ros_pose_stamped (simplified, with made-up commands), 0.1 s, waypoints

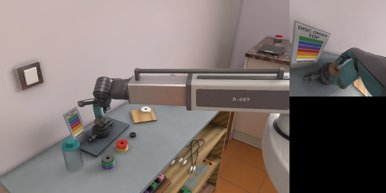R 777 -38 951, 0 -1 -100, 61 -79 0, 41, tips 16 20 122, 23 76 123, 6 76 123, -8 29 69, -16 30 60. Base. Camera 328 713 1535, 27 -83 -48, -95 -31 -1
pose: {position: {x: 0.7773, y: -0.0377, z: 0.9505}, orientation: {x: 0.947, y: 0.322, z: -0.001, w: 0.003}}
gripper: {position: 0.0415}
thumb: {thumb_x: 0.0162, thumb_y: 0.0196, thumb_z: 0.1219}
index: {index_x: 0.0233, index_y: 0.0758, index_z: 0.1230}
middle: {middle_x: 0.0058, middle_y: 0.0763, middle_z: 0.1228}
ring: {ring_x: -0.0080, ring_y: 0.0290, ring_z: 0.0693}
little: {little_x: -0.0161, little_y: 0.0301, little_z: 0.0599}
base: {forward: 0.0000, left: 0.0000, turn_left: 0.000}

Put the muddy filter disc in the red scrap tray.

pose: {position: {x: 0.7765, y: -0.0378, z: 0.9514}, orientation: {x: 0.947, y: 0.322, z: -0.001, w: 0.003}}
gripper: {position: 0.0273}
thumb: {thumb_x: 0.0185, thumb_y: 0.0514, thumb_z: 0.1105}
index: {index_x: 0.0217, index_y: 0.0595, index_z: 0.1204}
middle: {middle_x: 0.0054, middle_y: 0.0571, middle_z: 0.1168}
ring: {ring_x: -0.0080, ring_y: 0.0288, ring_z: 0.0647}
little: {little_x: -0.0162, little_y: 0.0311, little_z: 0.0573}
base: {forward: -0.0003, left: -0.0001, turn_left: 0.000}
